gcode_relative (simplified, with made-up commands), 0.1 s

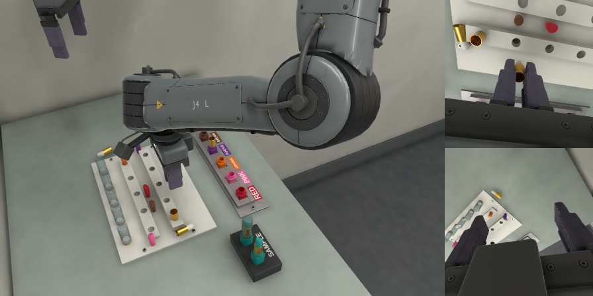R 534 22 265, 0 0 -100, 0 -100 0, 94. L 279 233 71, 0 0 -100, 52 -85 0, 15. Base. Camera 108 760 668, 9 -72 -69, -99 -11 -1

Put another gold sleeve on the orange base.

T2 G91 G1 X-16.1 Y-19.7 Z-0.4 A0.0 B0.0 C0.0 S0.0
